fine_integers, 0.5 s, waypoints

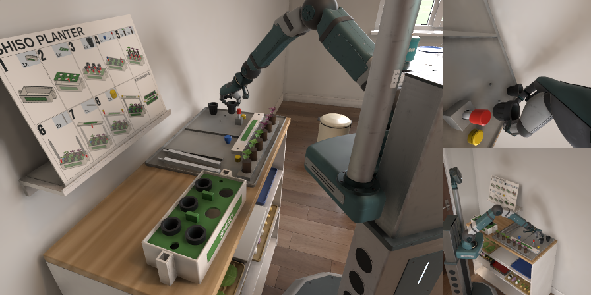R 708 248 938, 41 -28 -87, 57 82 0, 25, tips 15 18 124, 15 74 125, 6 44 65. Base. Camera -497 587 1438, 84 -20 -51, -25 -97 -4
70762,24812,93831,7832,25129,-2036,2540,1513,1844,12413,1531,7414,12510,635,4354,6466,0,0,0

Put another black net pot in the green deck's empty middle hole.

61875,30262,97780,6140,25544,-1638,1043,1540,2879,12242,1633,6346,12335,635,4453,6333,-5,0,-2
